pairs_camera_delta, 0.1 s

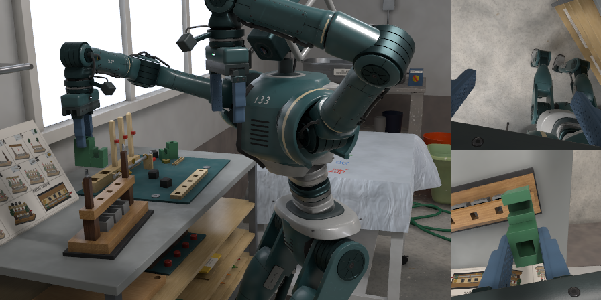R -345 -23 1313, 3 97 26, -19 26 -95, 29. L 4 -76 1023, 2 97 26, -34 -24 91, 110. Base. Camera 613, -2 -97 -26

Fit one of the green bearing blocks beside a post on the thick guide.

R: position x=-1 y=+8 z=+2 rotation rx=-0.2 ry=+0.5 rz=-1.9 grip=-9 | L: position x=+0 y=+0 z=+0 | base forward=+0 left=+0 turn_left=+0.0
